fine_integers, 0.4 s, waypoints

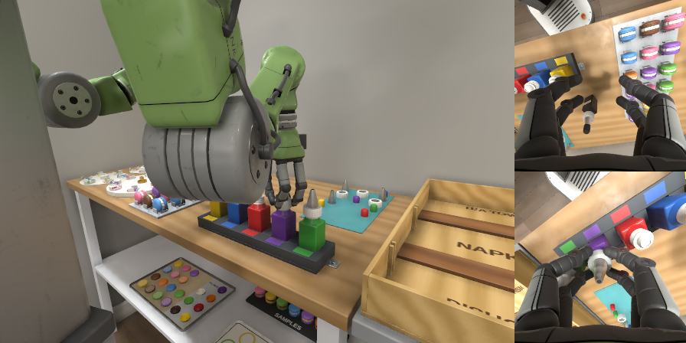R 315 -193 970, 0 0 -100, 77 64 0, 13, tips 20 -17 143, 18 12 146, -18 16 145, -18 -13 146. L 434 100 1045, 0 0 -100, 58 81 0, 52, tips 19 34 146, 18 -34 146, -18 -34 146, -18 34 146. Base. Camera -197 -318 1170, 91 32 -25, 32 -95 -4
31499,-19278,97030,13280,28438,16,1329,2023,-1722,14260,1842,1207,14559,-1842,1610,14487,-1842,-1341,14594,43432,9953,104458,-9592,-29865,-23,5231,1856,3436,14630,1842,-3395,14648,-1842,-3440,14645,-1842,3431,14647,0,0,0

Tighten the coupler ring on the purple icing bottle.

31509,-19287,97064,13306,28409,23,244,2020,-2048,14440,1842,107,14059,-1842,2607,14553,-1842,-144,14091,43448,9943,104454,-9591,-29864,-17,5338,1856,3510,14631,1842,-3426,14652,-1842,-3474,14650,-1842,3537,14649,13,12,1
